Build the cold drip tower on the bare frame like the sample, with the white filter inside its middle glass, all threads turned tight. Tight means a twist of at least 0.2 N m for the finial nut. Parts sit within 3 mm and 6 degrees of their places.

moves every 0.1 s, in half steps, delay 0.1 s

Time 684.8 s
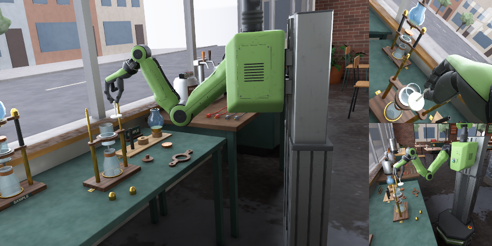C517 R419565566486599503403486520005t515537625i523557625m506557625r490543556e489581555

R453522498
R476526500
R493524499
R501514499500500500500
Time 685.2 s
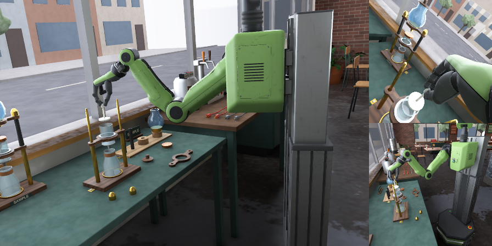C517 R409568566485599502403485518005t515537625i523557625m506557625r490543556e487578554

R501504499
hold
hold
R501506499501500499500
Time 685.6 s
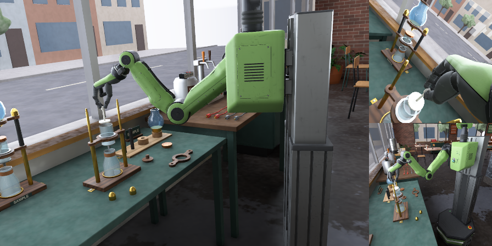C517 R409570566485599502403485518005t515537625i523557625m506557625r490543556e488579553

R503512500500498497500
R501516499500500497500
R500516500
R500516500
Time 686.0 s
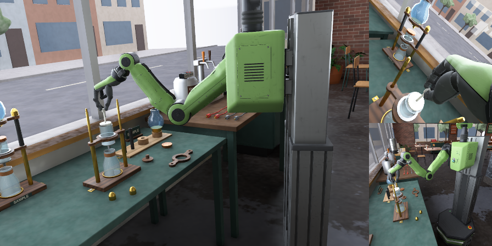C517 R409573566487599502402487517005t515537625i523557625m506557625r490543556e489580553

R500514500
R500508500
hold
R500500500
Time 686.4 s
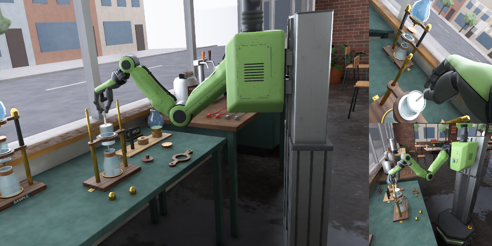C517 R409575566487599502402487517005t515537625i523557625m506557625r490543556e490582553

hold
R500502500
R500510500t499511496m500494497
R500522500
R500534500
R501544499
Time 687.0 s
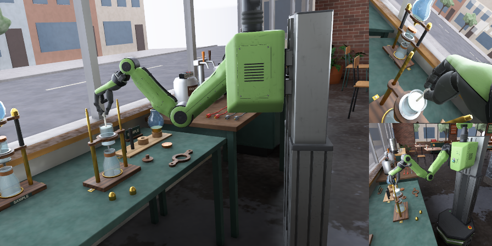C517 R409578566487599502402487517005t515537624i523557625m506557625r490543556e491583553

R501546499t500509497m500495498
R500542500t499507498i499496499m500496498
R500532500
R500522500
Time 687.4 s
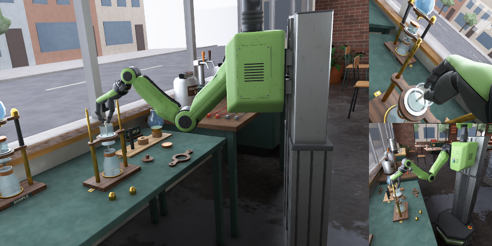C517 R409587566487599502402487517005t514537624i523557625m506557625r490543556e495588552

R500510500t500508497
hold
hold
R500500500
